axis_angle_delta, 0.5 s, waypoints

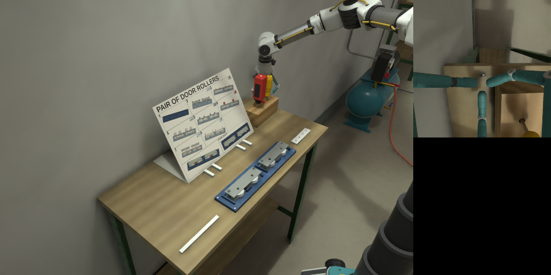R 519 -655 27, 0 0 -100, -51 86 0, 17, tips 0 -15 167, 13 7 168, -13 8 168. Base. Camera 490 732 801, 17 -78 -60, -98 -21 -1

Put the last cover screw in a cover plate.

position: -0.2 -0.3 -5.1; rotation: -0.01 0.03 -1.00 4.9; gripper: 1.7; thumb: 0.0 0.1 0.1; index: 0.0 0.1 0.0; middle: 0.0 0.0 0.0
base: 0.0 0.0 0.0
